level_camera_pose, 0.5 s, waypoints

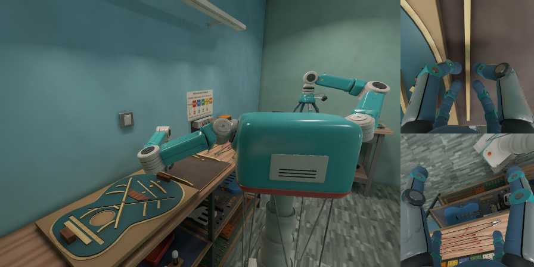R 610 210 1063, 0 100 0, -99 0 14, 126, tips 0 -73 123, 72 0 123, 0 72 123, -72 0 123. L -207 487 974, 0 100 -1, -16 1 99, 26, tips 0 20 123, 20 0 123, 0 -20 123, -20 0 123. Base. Camera 556, 0 28 96, 100 2 0
R652552516500600500401500514126t500500500i500500500m500500500r500500500 L448622493500600499484501599026t500500500i500500500m500500500r500500500 B500500500

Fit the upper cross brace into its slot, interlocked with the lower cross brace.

R652553516500600500401500514126 L448626494500600500484500599026t500500499r500500499
